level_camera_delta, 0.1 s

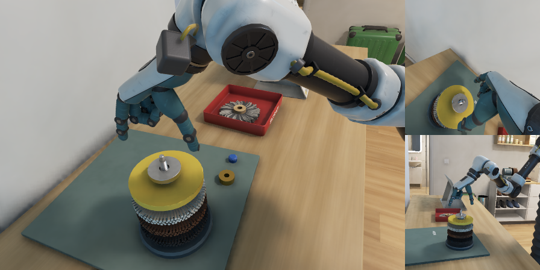R -85 239 299, 0 100 0, -96 0 29, 71, tips 15 -12 123, 16 105 124, 6 44 77, -10 40 66, -21 39 59. Base. Camera 1250, -4 62 78, 100 6 0

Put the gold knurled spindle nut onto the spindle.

Rt500500500i499500500m500500498r500500500l500500499 B500500500
